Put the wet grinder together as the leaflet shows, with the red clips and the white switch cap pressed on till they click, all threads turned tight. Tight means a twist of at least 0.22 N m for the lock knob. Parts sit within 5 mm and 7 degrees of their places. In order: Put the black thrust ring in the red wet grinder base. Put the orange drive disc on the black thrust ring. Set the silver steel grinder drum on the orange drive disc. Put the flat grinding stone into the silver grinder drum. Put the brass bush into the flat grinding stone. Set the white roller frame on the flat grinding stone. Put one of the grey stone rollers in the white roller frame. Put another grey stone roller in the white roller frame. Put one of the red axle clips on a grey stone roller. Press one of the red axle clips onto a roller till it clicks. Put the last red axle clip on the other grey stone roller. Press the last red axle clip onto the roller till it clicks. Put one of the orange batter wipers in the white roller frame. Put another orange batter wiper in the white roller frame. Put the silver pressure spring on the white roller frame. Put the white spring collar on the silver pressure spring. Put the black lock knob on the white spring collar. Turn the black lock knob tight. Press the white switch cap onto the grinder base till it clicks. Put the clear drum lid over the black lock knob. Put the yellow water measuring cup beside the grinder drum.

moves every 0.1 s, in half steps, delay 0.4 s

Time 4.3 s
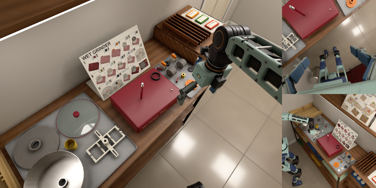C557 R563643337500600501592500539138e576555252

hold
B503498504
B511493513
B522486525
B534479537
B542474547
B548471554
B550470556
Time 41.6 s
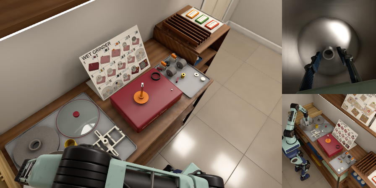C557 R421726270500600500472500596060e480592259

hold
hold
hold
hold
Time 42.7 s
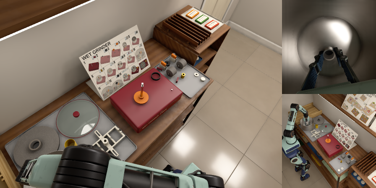C557 R421726270500600500472500596039e480592260

R524418530
R541432550
R558446565
R562452573
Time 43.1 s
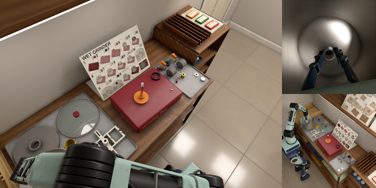C557 R421717270500600500472500596039e484586259

R564452576e547464523
R562456575500502498500e546468519
R564456576
R566454576
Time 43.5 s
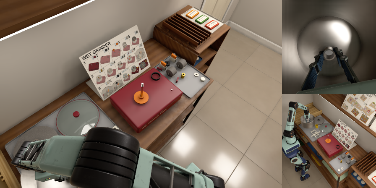C557 R430703280500600500472500596039e495575263

R564452576
R564452576500502498500
R564454574
R562456575
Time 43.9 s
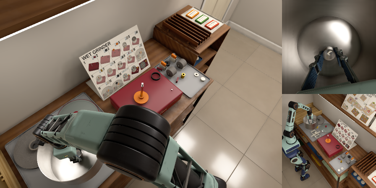C557 R444694296500600500473500596039e506568269

R562454575
R562454575
R564454576502504498500
R564454574
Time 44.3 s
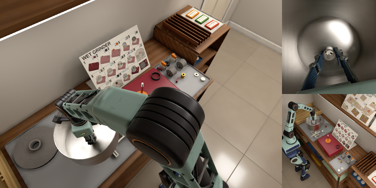C557 R458684313500600500473500596039e516563273

R562454575
R564456578
R566460578500502500500
R568466578
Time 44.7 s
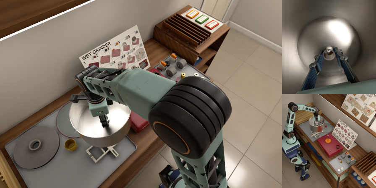C557 R472675329501600500474500597039e524560276

R568474578
R568480580502502498500
R567486582e497516536
R566492578
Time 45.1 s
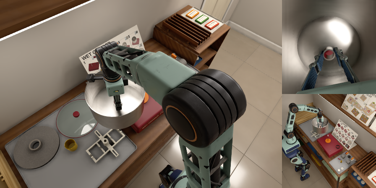C557 R486667346501600500475500597039e529560279

R559498569
R549506555
R530516534
R514528516
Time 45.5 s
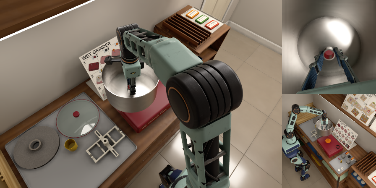C557 R501663363502600500476500597039e530562287

R503534505
R500534498
R500522498
R500510498
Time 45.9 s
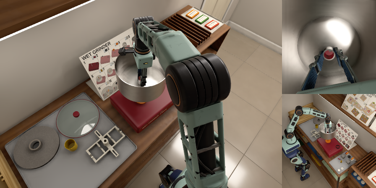C557 R511665375502600500476500597039e531566295

hold
hold
hold
R500508500
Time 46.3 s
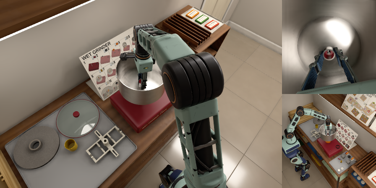C557 R512673376502600501476500597039e529568297

R500526500
R502554498500502502500
R502570498
R502576498
R502570498
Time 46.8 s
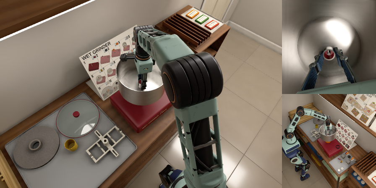C557 R512674376502600501476500597039e529568298

R502550498500500500500
R502530498
R500514500
R500510498
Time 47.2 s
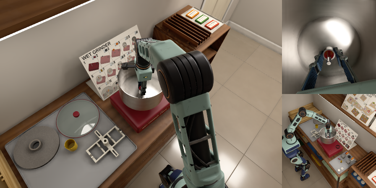C557 R512689376501600501477500597039e527573303

R500504500
hold
hold
hold
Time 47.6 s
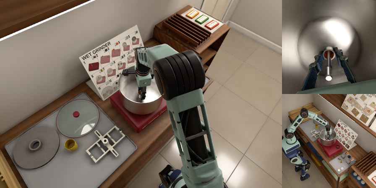C557 R512698376501600500477500597039e526576307

R500494498
hold
R500498500
R500502500
R500504500
R500504498
hold
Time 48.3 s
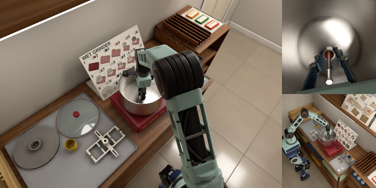C557 R512700376501600500477500597039e526576308

hold
hold
R500500500500500500516
hold
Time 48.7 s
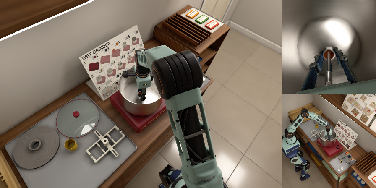C557 R512701376501600501477500597039e526577308

hold
hold
hold
hold
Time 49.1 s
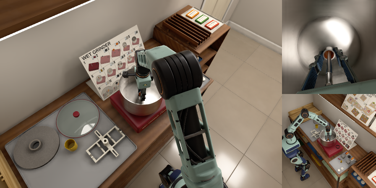C557 R512701376501600501477500597040e526577308

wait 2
R500484500
R500462500
R500428500
R498404498e510466461
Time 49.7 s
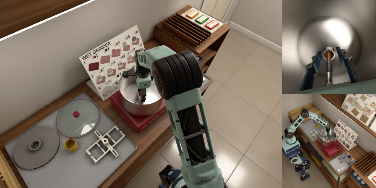C557 R512701376501600501477500597056e526577308

R485394492
R464398483498502502503
R436418469498504502500
R409438457498506502503
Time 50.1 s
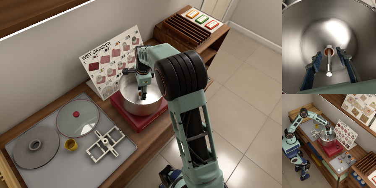C557 R512693376501600501477500597056e527574305

R390464446498508502500
R389488444499510504500
R386508446499512504500
R389522444499512504504
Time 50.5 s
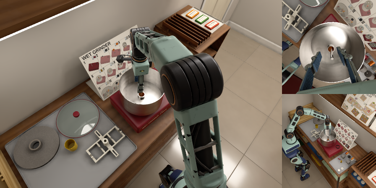C557 R505672372500600500478500598059e528567295

R390538446499512506500
R394546449499512506500
R396550449499512506500e445526490
R392552447499512506504
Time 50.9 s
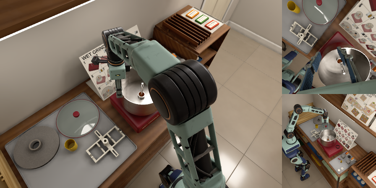C557 R481668361498600500486499599061e522566289

R394550447499512506500
R396550447501514506500
R396550449501514508500
R394550449501512508504
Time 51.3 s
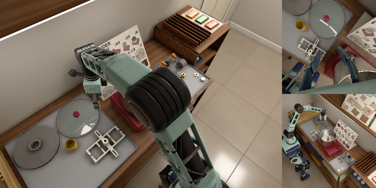C557 R457677349494600500495500600065e511571287

R396550449501512506500
R394550449501512506500
R394550447501512506500
R394550449501512506500
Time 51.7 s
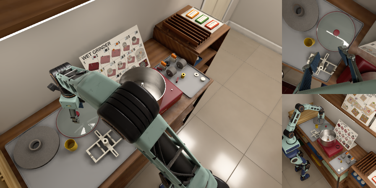C557 R434688338490600500505500600069e499579285

R394550449501510506500
R396550451501508506500
R401548454501508504500
R411542459501506504500
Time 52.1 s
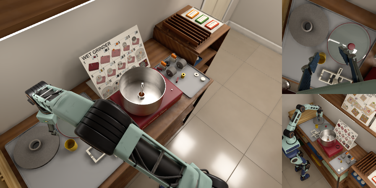C557 R411699327487599502514500599073e486591282

R433532470501504504500
R458520480
R481508493
hold
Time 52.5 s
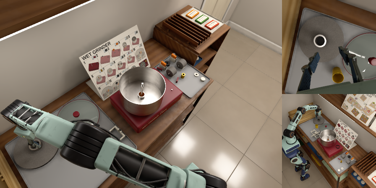C557 R389710315485599503521500598073e474610278

hold
hold
R500500500
hold
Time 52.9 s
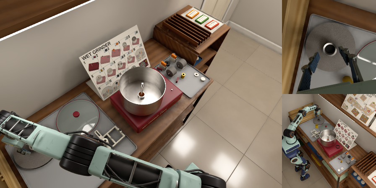C557 R379715310484599504523500597073e469624276

R498504502
R497514506
R497528508
R497538506
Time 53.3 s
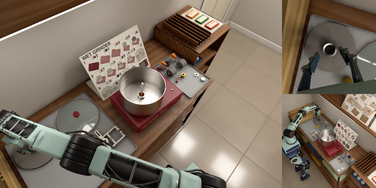C557 R379715311483598504523500597073e469623277

R498536502
R500530500
R500518500
R500508500
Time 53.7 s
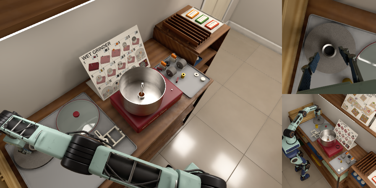C557 R378718312483599504523500597073e469626277

hold
hold
R500500500500500500471
hold
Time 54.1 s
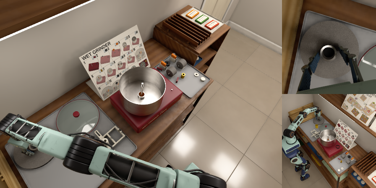C557 R378724312483599504523500597073e469631278

hold
hold
hold
hold
hold
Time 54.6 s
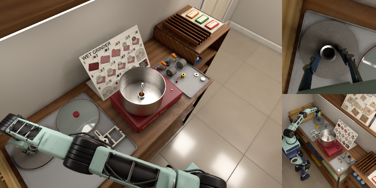C557 R378724312483598504523500597062e469631278

hold
R500490502
R500478500
R500450498
R503420492
R515392480e514404472
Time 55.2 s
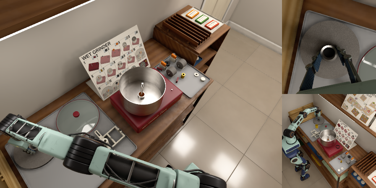C557 R378724312483599504523500597055e469631278

R528386470
R536384463
R542388459
R542392457
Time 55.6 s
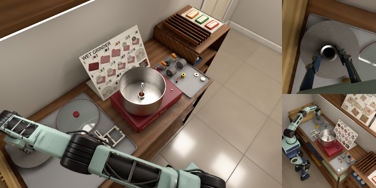C557 R379715311484599504523500597055e469625277

R542392457
R542392457
R540396461
R533410466
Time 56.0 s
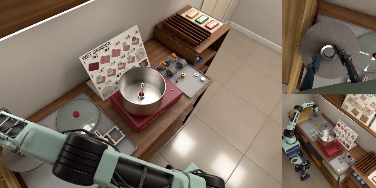C557 R387692303483598504523500597055e476601269

R528426472
R519448480
R512464490
R505480497
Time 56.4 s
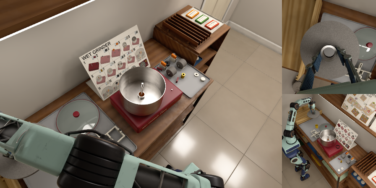C557 R395672294483598504523500597055e486584262

R502488498
hold
hold
hold
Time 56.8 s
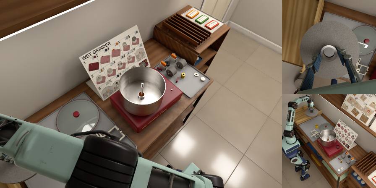C557 R399663290483599504523500597055e492577260

hold
R502490500
R504490501
R504490501
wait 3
B500498500
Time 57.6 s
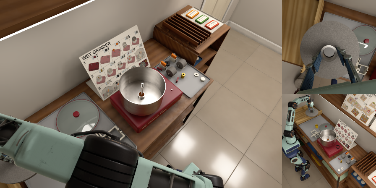C557 R399663290483599504523500597055e492577259

B500495500
B500491500
B500488500
B500485500
B500482499
B500479499
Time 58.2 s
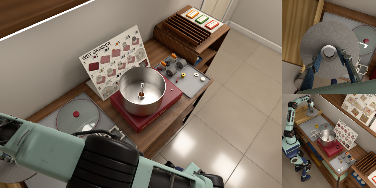C557 R400663291484599504523500597055e493577260

B500476500
B500474500
B500472500
B500469499
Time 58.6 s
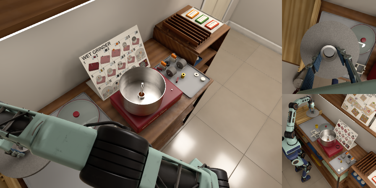C557 R404663295484599504523500597055e497577264

B499467499
B499465499
B500463500
B500462500
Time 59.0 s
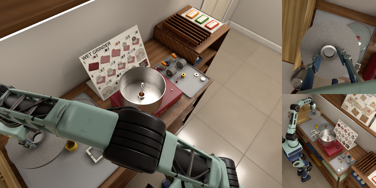C557 R412663303483599504523500597055e505577272

B500462499
B500461499
B500461500
B500461500
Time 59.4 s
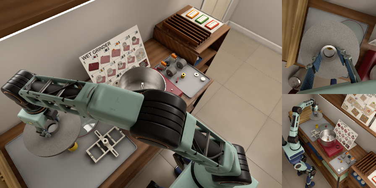C557 R423663314483599504523500597055e516577283

B500461499
B500462499
B500462499
B500464500
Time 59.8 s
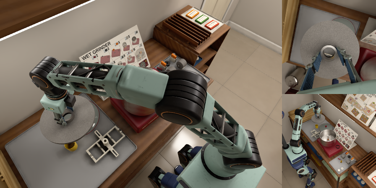C557 R435663326483599504523500597055e529577295

B499465500
B499467500
B500468499
B500471499
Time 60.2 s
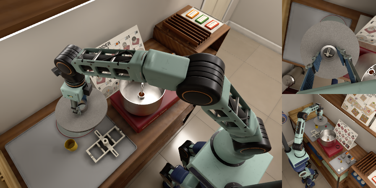C557 R448663338483599504524500597055e541577306

B500473499
B500476500
B500479500
B500483500
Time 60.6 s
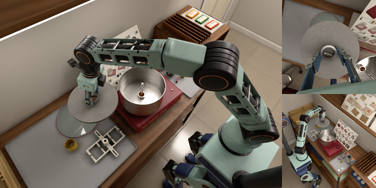C557 R458663348483599504524500597055e551577316

B500485500
B500488500
B500492500
B500495500
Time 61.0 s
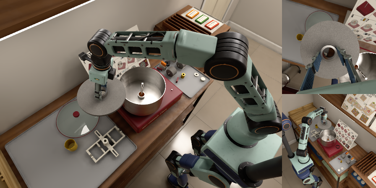C557 R466663356483599504524500597055e559577324

hold
hold
hold
R506484501
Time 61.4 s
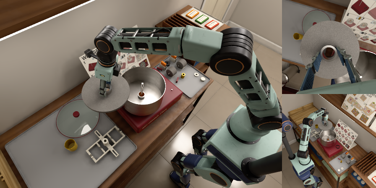C557 R470663359483599504524500597055e563577327

R514478504
R533478513
R554486520
R577490529
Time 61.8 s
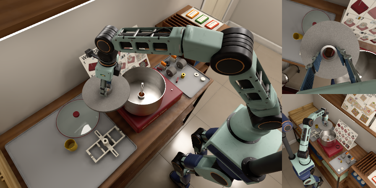C557 R470663359483599504524500597055e563577328

R594490533500500498500
R600488538
R602490538
R596492536498500498500
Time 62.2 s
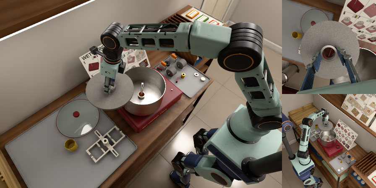C557 R476661362483598504524500597055e568573328

R590494533
R567502524
R546512517
R523518507
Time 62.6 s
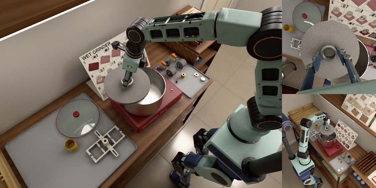C557 R497661370483598504524500597055e582563329

R510514503
R504506499
hold
hold
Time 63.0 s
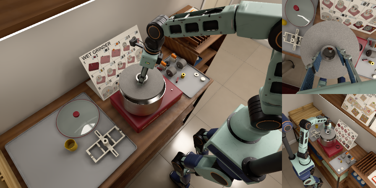C557 R512663376484599504524500597055e591559330

hold
hold
R500504500
R498520500
R500542500
